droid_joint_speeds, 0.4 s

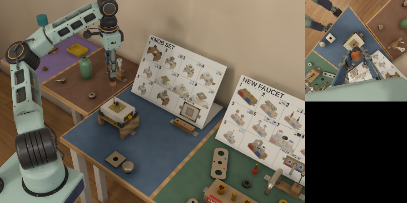R joints -48 76 -114 91 -106 -114 172, 514 21 1101, -2 1 -100, 66 75 0, 31. Torso joints 359. Base. Camera -475 -615 1963, 68 31 -66, 42 -91 1

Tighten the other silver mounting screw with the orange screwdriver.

[0.01, 0.00, -0.01, -0.04, 0.01, -0.02, 0.03, 1.00, -0.001, 0.000, 0.000, 0.000]
